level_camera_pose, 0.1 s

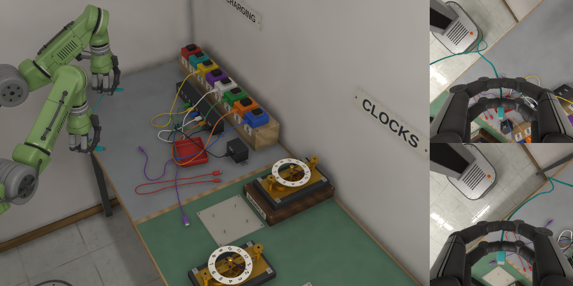R -388 968 1030, -1 100 0, 21 0 98, 0, tips 19 -5 131, 18 4 132, -18 7 129, -18 -7 130. L -352 908 1243, 0 100 0, 21 0 98, 0, tips 19 5 130, 18 -4 130, -18 -7 130, -18 7 130. Base. Camera 1966, 0 68 74, 100 1 0
R403742508499600500521500598000t500500500i500500500m500500500r500500500 L412727561500600500521500598000t500500500i500500500m500500500r500500500 B500500500

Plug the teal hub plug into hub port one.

R403742507499600500521500598000t500517488i500475480m500479485r500520485 L412727560500600501521499598000t499478481i500532468m500533469r500467469 B510510500
